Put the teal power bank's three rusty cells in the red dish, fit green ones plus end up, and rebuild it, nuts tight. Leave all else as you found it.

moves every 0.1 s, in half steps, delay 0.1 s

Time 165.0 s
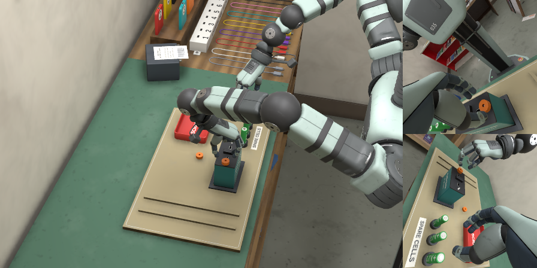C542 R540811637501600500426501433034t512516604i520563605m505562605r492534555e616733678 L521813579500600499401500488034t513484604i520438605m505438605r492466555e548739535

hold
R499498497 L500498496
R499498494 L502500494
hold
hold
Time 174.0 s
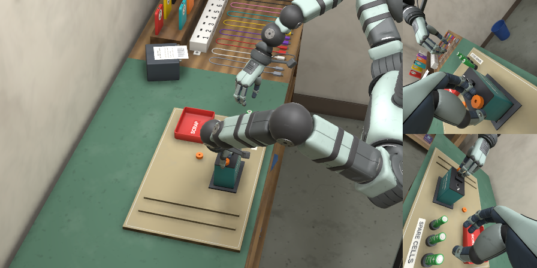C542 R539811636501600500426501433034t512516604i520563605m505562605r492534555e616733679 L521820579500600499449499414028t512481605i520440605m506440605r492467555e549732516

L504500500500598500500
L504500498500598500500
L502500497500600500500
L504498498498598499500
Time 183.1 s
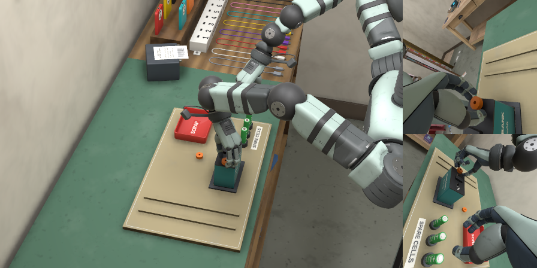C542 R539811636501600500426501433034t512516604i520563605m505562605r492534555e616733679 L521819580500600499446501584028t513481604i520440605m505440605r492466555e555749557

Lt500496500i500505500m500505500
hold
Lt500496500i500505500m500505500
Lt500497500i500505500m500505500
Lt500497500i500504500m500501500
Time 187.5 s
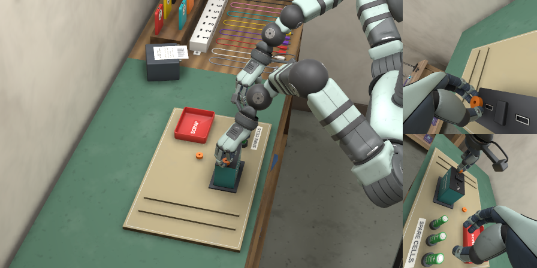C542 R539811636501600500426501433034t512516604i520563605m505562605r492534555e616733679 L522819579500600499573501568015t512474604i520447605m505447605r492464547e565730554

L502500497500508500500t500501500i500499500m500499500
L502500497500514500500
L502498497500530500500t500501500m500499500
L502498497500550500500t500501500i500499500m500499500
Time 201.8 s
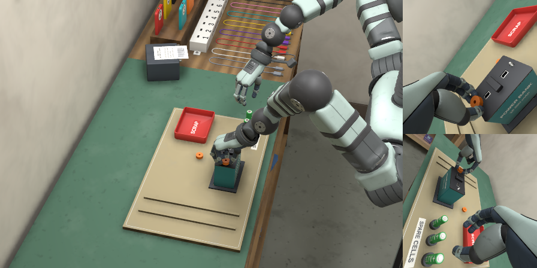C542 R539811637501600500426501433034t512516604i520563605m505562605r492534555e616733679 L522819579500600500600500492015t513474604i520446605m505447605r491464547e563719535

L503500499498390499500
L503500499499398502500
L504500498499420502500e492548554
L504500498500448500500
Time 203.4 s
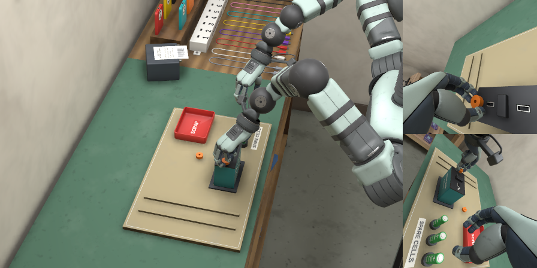C542 R539811637501600500426501433034t512516604i520563605m505562605r492534555e616733679 L522819579500600499590501544021t513477605i520443605m505445605r491464547e564725547

L502498497501596498500r500500501
L500498496502602501500i500499500r500501504
L499498497502604501500t499501500i500501500m501499500
L499498497500604500500i500501500r500501504e463514375
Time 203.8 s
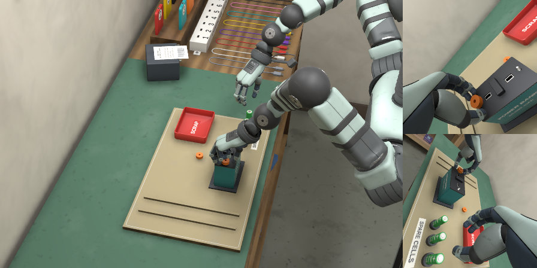C542 R539811636501600500426501433034t512516604i520563605m505562605r492534555e616733679 L522819579500600499596499472027t513480604i520440605m505441605r491465550e560720527

L499498497500602500500r500501504
L500498496500602500500r501501504
L499498497502604501500r501501503
L500498500502606501500r500500502
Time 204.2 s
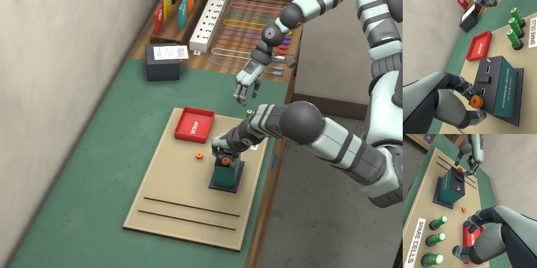C542 R539811636501600500426501433034t512516604i520563605m505562605r492534555e616733679 L522819579501600499542499409028t513481605i520441605m505441605r492466555e554727505

L500500500499606502500
L500498500499604502500
L502498501500604500500
L503500499500604500500
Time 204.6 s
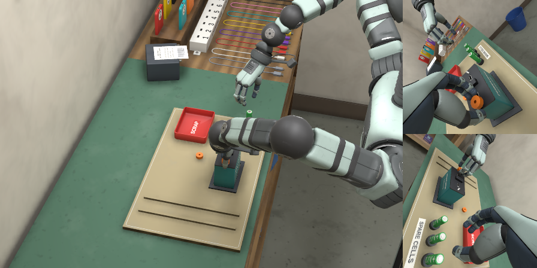C542 R539811636501600500426501433034t512516604i520563605m505562605r492534555e616733679 L521819579500600499475499403028t513481605i520441605m505441605r491466555e549732507

L503500499500604500500
L503500499500604500500
L506500499500604500500
L504500498498602499500
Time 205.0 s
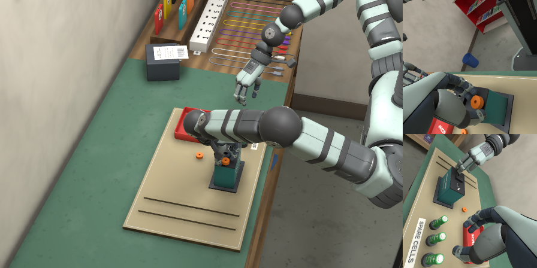C542 R539811636501600500426501433034t512516604i520563605m505562605r492534555e616733679 L521819579500600500414500448028t513481605i520441605m505441605r491466555e546739524

L504498498498602499500
L504500498500604500500
L504500498500594500500
L504498498499576502500e518518561
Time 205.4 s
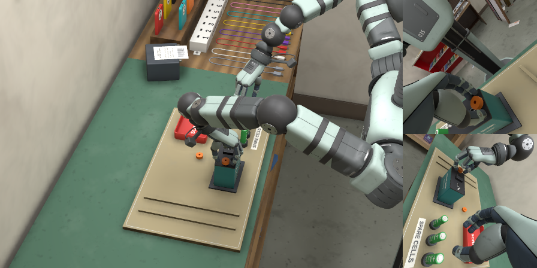C542 R539811637501600500426501433034t512516604i520563605m505562605r492534555e616733679 L521819580500600500402500520028t513481605i520441605m505441605r491466555e548745542

L502498497499550502500
L502498497500524500500
hold
hold
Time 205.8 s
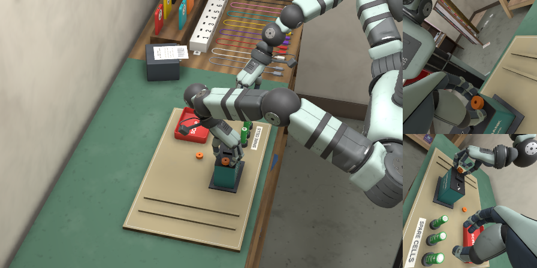C542 R540811636501600500426501433034t512516604i520563605m505562605r492534555e616733679 L521819580500600500410500543028t513481605i520441605m505441605r491466555e550746547

hold
Lt500497500i500503500m500503500
Lt500495500i500505500m500505500
Lt500495500i500505500
Lt500495500i500505500m500505500
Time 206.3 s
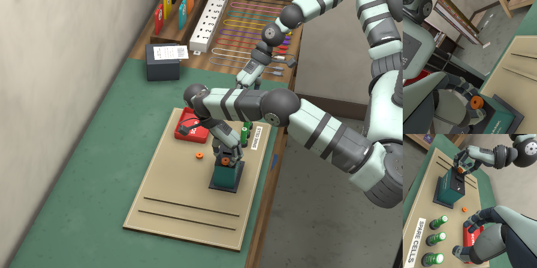C542 R539811637501600500426501433034t512516604i520563605m505562605r492534555e616733679 L521819580500600499409500542021t513478605i520444605m505444605r491466555e550746547

Lt500499500i499501500m500501500
Lt501495498i499503499m500502499r500500499
Lt501490497i499505498m500504498r500500497
Lt501488496i499506498
L502498497500488500500t501488497i499507498m500505498
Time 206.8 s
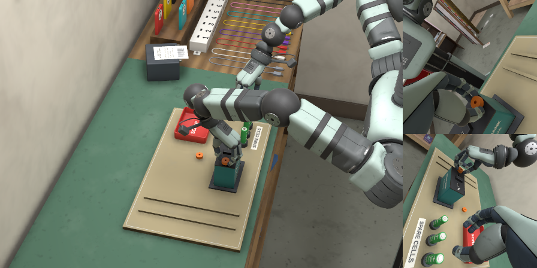C542 R539811636501600500426501433034t512516604i520563605m505562605r492534555e616733679 L521819580500600499409500542016t512475604i520446605m506446605r491466553e550746547

L502498497500466500500r500500498
L502500497500442500500t502489497r500500498
L502500497500418500500t502493498i499505499m499503499r500500498
L503498495502404501500r500500498
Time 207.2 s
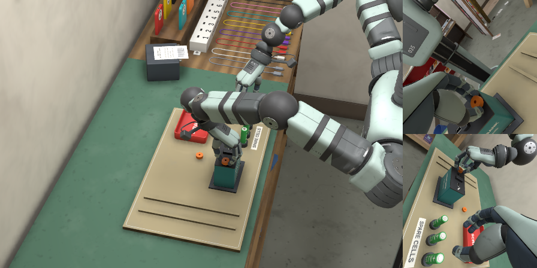C542 R539811637501600500426501433034t512516604i520563605m505562605r492534555e616733679 L521819580500600499401500512015t511474604i520446605m506447605r491466551e547744539

L503498495502398501500r500499498
L502498497500398500500t503492498r500499498
L502498497500398500500t503490498m500504499r500499498e499476407
L502498497502398501500t503489497i499506498
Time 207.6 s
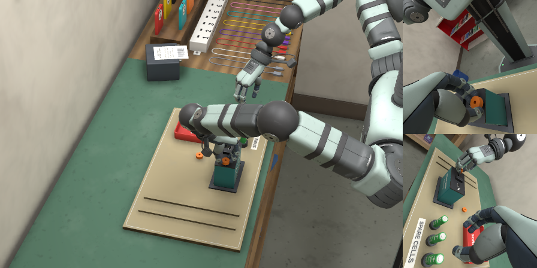C542 R539811636501600500426501433034t512516604i520563605m505562605r492534555e616733679 L521819579500600499420499441016t511475604i520447605m505447605r491465549e546737520

L503498495502400501500t503491498i499505499r500499499
L502498497502400501500t503490497i499506498r500499499
L502500497500398500500t504489497m500505498
L502500497500398500500
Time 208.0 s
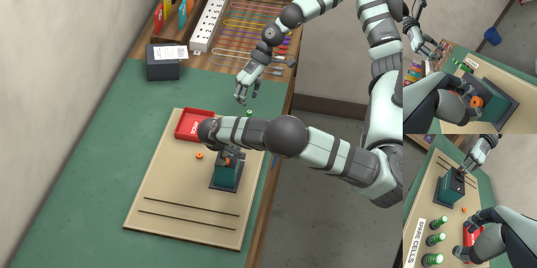C542 R539811636501600500426501433034t512516604i520563605m505562605r492534555e616733679 L522819579500600499482499402015t511474604i520447605m505446605r491464547e550732504

L502498497502398501500
L502498497502398501500i499507498
L504500498500398500500
L503500499500398500500e517468582
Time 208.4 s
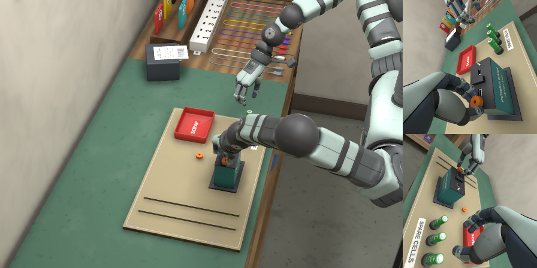C542 R539811636501600500426501433034t512516604i520563605m505562605r492534555e616733679 L522819578500600499563499422015t513474604i520445605m505447605r491464547e554725507

L504500500500398500500
L504500500500398500500t500490497
L502500501498398499500
L503502499498406499500
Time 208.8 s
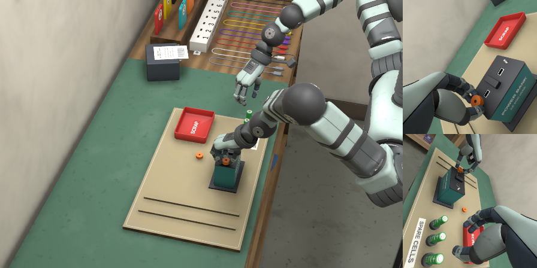C542 R539811636501600500426501433034t512516604i520563605m505562605r492534555e616733679 L522819579501600500599499486015t513474604i520446605m505447605r491464547e560721530

L503502499499422502500
L503500499499448502500t500492498i499507498m500503499
L502496497500476500500t500494498i499506498m500502499
L502492497
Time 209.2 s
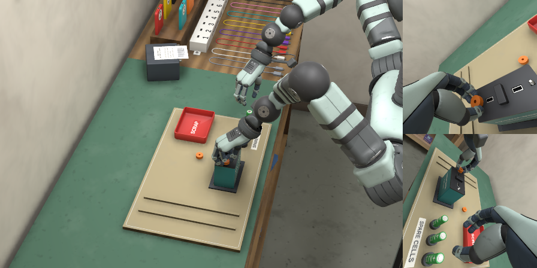C542 R539811637501600500426501433034t512516604i520563605m505562605r492534555e616733679 L522819579500600499597500526015t512474604i520446605m505447605r491464547e563723543

L501490498
L501490498
hold
hold
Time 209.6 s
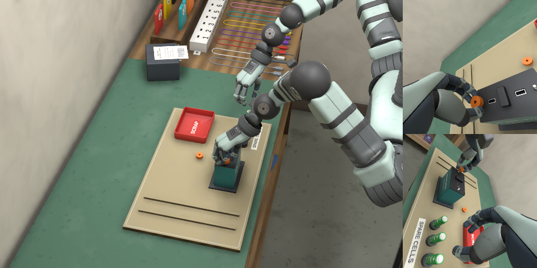C542 R539811636501600500426501433034t512516604i520563605m505562605r492534555e616733679 L522817579500600499596500527016t512475604i520446605m505447604r491464547e563722542

hold
hold
hold
L497490498
L487484501500502500500
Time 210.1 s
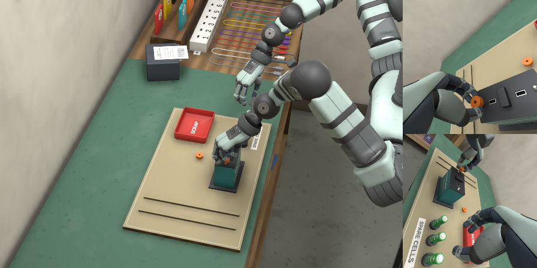C542 R539811636501600500426501433034t512516604i520563605m505562605r492534555e616733679 L521817579500600499596500526016t512475604i520446605m505447604r491464547e564722542

L460486508500506500500
L433496512500512500500
L414508517502518501500
L408520518502520501500
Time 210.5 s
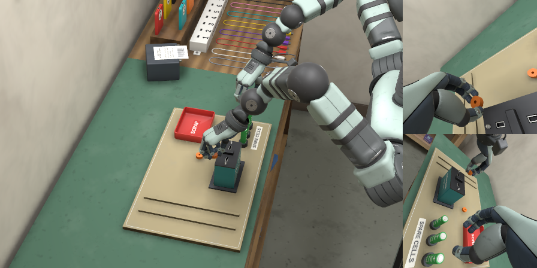C542 R539811636501600500426501433034t512516604i520563605m505562605r492534555e616733679 L508816582500600499598500518016t512475604i520446605m505447604r491464547e560725541

L428550513t502492498
L457576508502506501500t502490497m500503499
L483586504t502489497i499507498
L497580501m500504499
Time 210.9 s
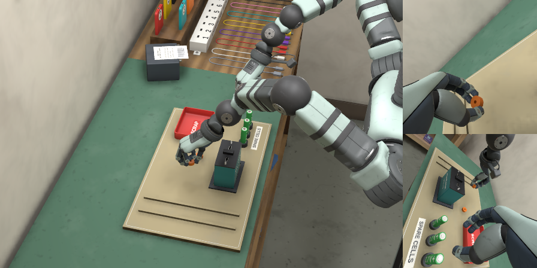C542 R539811637501600500426501433034t512516604i520563605m505562605r492534555e616733679 L497830585501600500599499512015t512475604i520446605m505447604r491464547e553738545

L502560497t501493499i499505499m500502500
L502538497
L502526497
L503518499
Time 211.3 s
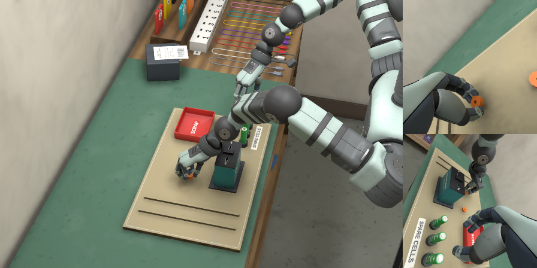C542 R539811636501600500426501433034t512516604i520563605m505562605r492534555e616733679 L497841584500600500599500512016t512475604i520446605m505447605r491464547e551744547

hold
L502500497
L502500497
hold
hold
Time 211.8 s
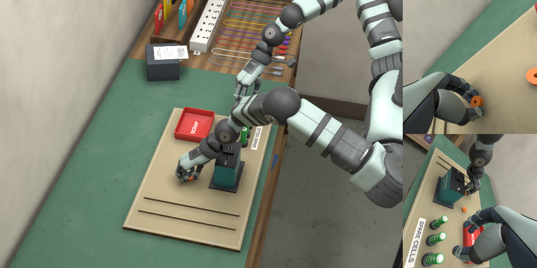C542 R539811636501600500426501433034t512516604i520563605m505562605r492534555e616733679 L497842585500600500599500512016t512475604i520446605m505447605r491464547e550745547

hold
Lt501496499i499503499m500501499
Lt500501500i500501500m500501500
Li500499500m500499500
hold
Lt500501500i500498500m500498500
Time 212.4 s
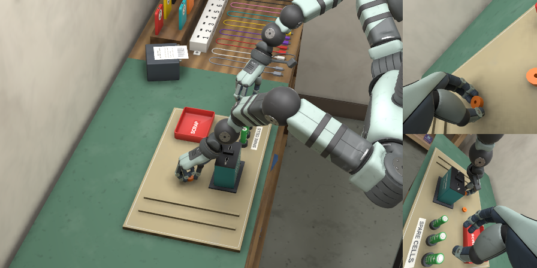C542 R539811636501600500426501433034t512516604i520563605m505562605r492534555e616733679 L497842585500600500599500512019t512477605i520444605m505445605r491464547e550745547

Lm500498500
Lt500505500i500495500m500495500
Lt500508500i500492500m500492500r500501504
Lt501510500i500490500m500490500r500502505
Lt501511500i500489500m500489500r500502506
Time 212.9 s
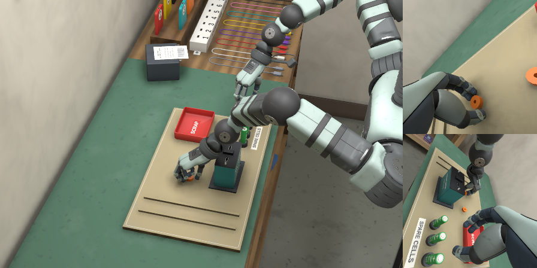C542 R539811636501600500426501433034t512516604i520563605m505562605r492534555e616733679 L497842585500600500599500512034t512484605i520437606m505438605r491465550e550745548

Lt500512500i500489500m500489500r500501504
Lt500512500i500489500m500488500r500500503
Lt500512500i500489500m500488500r500500502
Lt500511500i500490500m500489500
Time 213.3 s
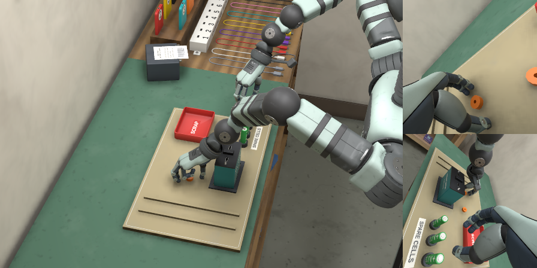C542 R539811636501600500426501433034t512516604i520563605m505562605r492534555e616733679 L497842585500600500599500512062t512498605i520423606m505423605r491466554e550745548

hold
hold
hold
hold
L502492497
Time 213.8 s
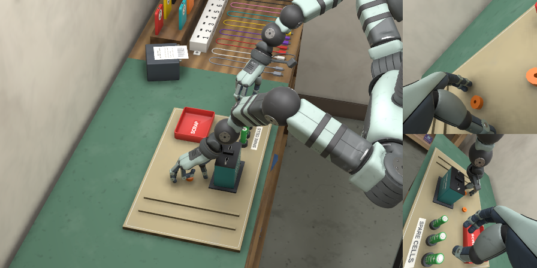C542 R539811636501600500426501433034t512516604i520563605m505562605r492534555e616733679 L497842585500600500599500512076t512505605i520416606m505416605r491466555e550745548

L502480497
L501460498e504482490
L501438498e510468488
L507418500e519452486
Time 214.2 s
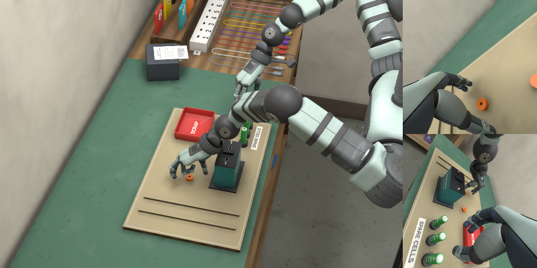C542 R539811636501600500426501433034t512516604i520563605m505562605r492534555e616733679 L497834585500600500599500512076t512505605i520416606m505416605r491466555e552740545

L517406499e527444484
L538414503500508500500e530440479
L566436508498524499500e531442473
L584462513498534499500
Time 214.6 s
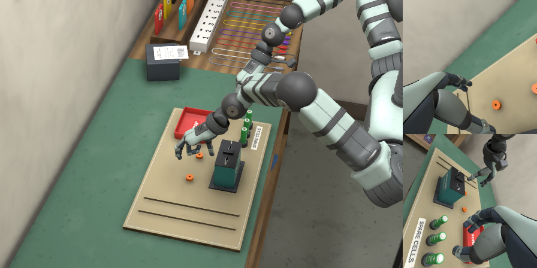C542 R539811636501600500426501433034t512516604i520563605m505562605r492534555e616733679 L505817586500600500600500504076t512505605i520416606m505416605r491466555e558727540

L590484514500536500500
L580496512500530500500
L558500509500522500500
L536506504501514498500
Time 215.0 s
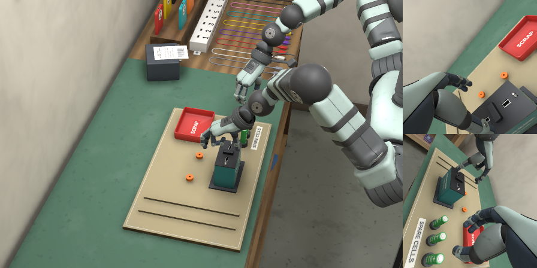C542 R540811636501600500426501433034t512516604i520563605m505562605r492534555e616733679 L521815589500600499598500482076t512505605i520416606m505416605r491466555e563720537

L521512501
L510514499
L504506498500500500500
L502500497
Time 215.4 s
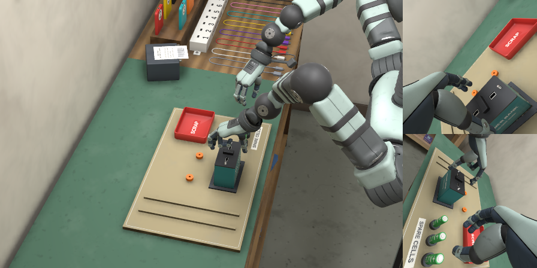C542 R539811636501600500426501433034t512516604i520563605m505562605r492534555e616733679 L524817589500600499598499479076t512505605i520416606m505416605r491466555e563721537

hold
hold
L501508498
L501520498
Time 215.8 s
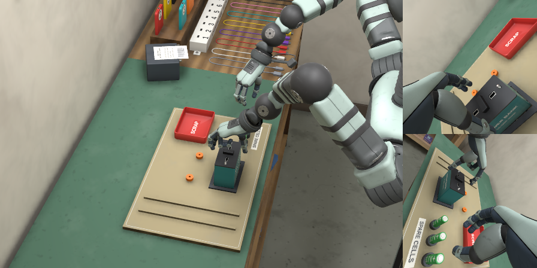C542 R540811636501600500426501433034t512516604i520563605m505562605r492534555e616733679 L524818589500600499598500479076t512505605i520416606m505416605r491466555e563721538

L502530497
L502532497
L501528498
L501522498
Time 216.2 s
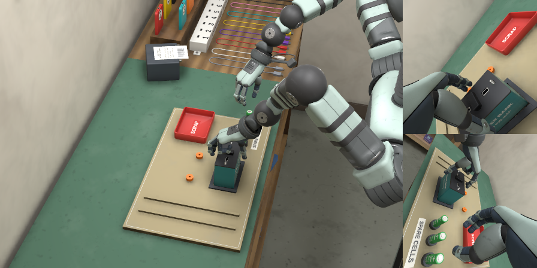C542 R539811636501600500426501433034t512516604i520563605m505562605r492534555e616733679 L524824589500600499598499479076t512505605i520416606m505416605r491466555e560725540

L502512497
hold
hold
hold
Lt500497500i499503500m500503500
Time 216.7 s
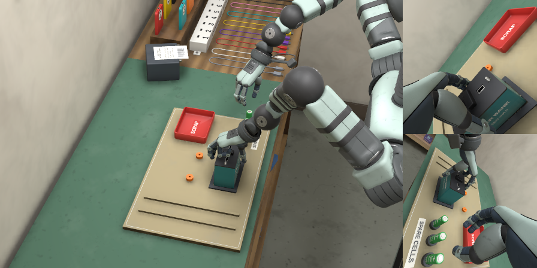C542 R539811636501600500426501433034t512516604i520563605m505562605r492534555e616733679 L524826589500600499598500479076t512505605i520416606m505416605r491466555e560726541

Lt500494500i499506500m500507500
Lt500491500i500509500m500510500
Lt500490500i500510500m500511500
Lt500492500i500503500m500505500
Lt500498500i500503500m501500500
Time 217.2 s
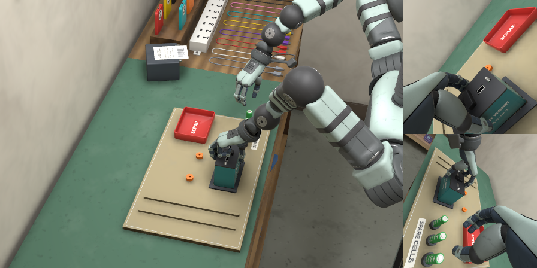C542 R539811636501600500426501433034t512516604i520563605m505562605r492534555e616733679 L524826589500600499598500479056t513495605i520427606m505427605r491466555e560726541

Li500499500m500502500
Lt500495500i500502500m500505500r500500498
L501490498
L501478498i500503500r500500498
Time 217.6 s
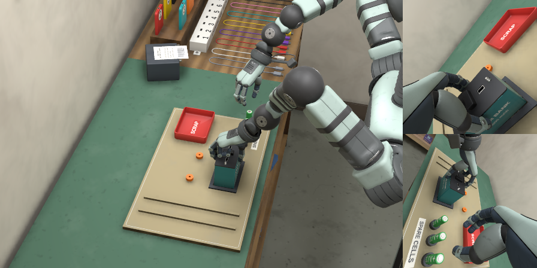C542 R539811636501600500426501433034t512516604i520563605m505562605r492534555e616733679 L524825589500600499598499479055t513495605i520427606m505427606r491466554e560725541

L502458497t500494500i500503500r500500498
L502438497m500504499r500500498
L502424497r500500498
L502418497r500500498
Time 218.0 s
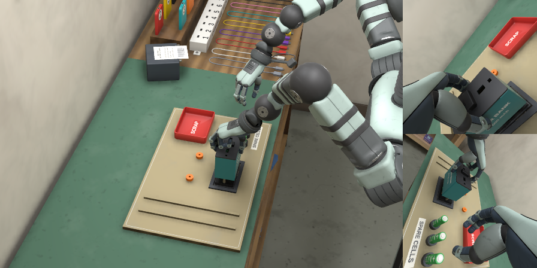C542 R539811636501600500426501433034t512516604i520563605m505562605r492534555e616733679 L524814589500600500598500479055t513495605i520427606m505428605r491466551e565719536

L499420494
L493424489r500499498e517476466
L475440472
L452466448500502500500
